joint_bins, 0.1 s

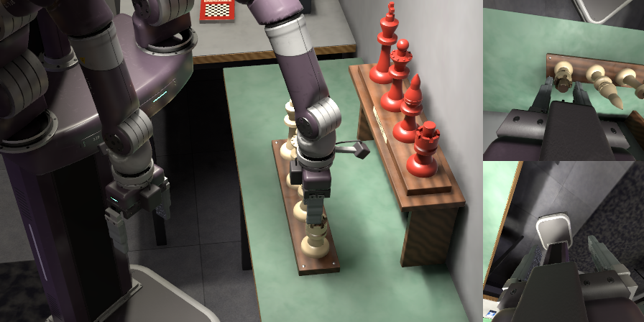R joints -8 10 32 124 0 13 8, 316 -152 202, 0 0 -100, 0 -100 0, 94. L joints -8 43 24 83 0 30 -130, 490 130 137, 0 0 -100, -67 75 0, 42. Torso joints 808. Base. Camera 1049 -726 1163, -49 57 -66, 77 64 -2

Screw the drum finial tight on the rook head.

128 128 128 128 128 128 128 255 122 115 128 138 128 132 157 210 128 128 128 128
